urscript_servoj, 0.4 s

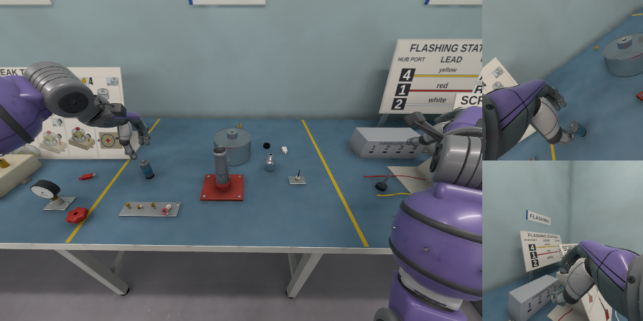R joints 56 11 16 128 -22 -77 48, 558 -416 203, 74 -21 -64, 23 -81 54, 54, tips 15 13 124, 24 81 125, 6 81 125, -10 40 66. L joints 124 60 -87 97 67 -63 41, 620 286 114, 0 0 -100, -100 1 0, 50, tips 15 -14 124, 24 -79 125, 6 -79 125, -10 -40 66. Torso joints 307. Base. Head 0 40. Camera 202 0 418, 77 0 -64, 0 -100 0
servoj([0.9789, 0.1951, 0.2838, 2.2419, -0.3862, -1.3435, 0.8342]) # right
rq_move(112) # right
set_thumb([0.015, 0.013, 0.124]) # right
set_index([0.024, 0.081, 0.125]) # right
set_middle([0.006, 0.081, 0.125]) # right
set_ring([-0.010, 0.040, 0.066]) # right
servoj([2.1674, 1.0520, -1.5235, 1.6843, 1.1736, -1.1028, 0.7110]) # left
rq_move(122) # left
set_thumb([0.015, -0.014, 0.124]) # left
set_index([0.024, -0.079, 0.125]) # left
set_middle([0.006, -0.079, 0.125]) # left
set_ring([-0.010, -0.040, 0.066]) # left
set_torso([0.307])
set_base([0.000, 0.000, 0.0000])
set_head([0.0016, 0.6990])

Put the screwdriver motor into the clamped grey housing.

servoj([1.2124, 0.2116, 0.1748, 2.0188, -0.5446, -1.7555, 0.7620]) # right
rq_move(111) # right
set_thumb([0.015, 0.012, 0.124]) # right
set_middle([0.006, 0.082, 0.125]) # right
servoj([2.1374, 1.0597, -1.5355, 1.6754, 1.1534, -1.0623, 0.7117]) # left
set_middle([0.007, -0.079, 0.125]) # left
set_ring([-0.010, -0.040, 0.065]) # left
set_base([0.000, 0.000, 0.0001])
set_head([0.0003, 0.6988])
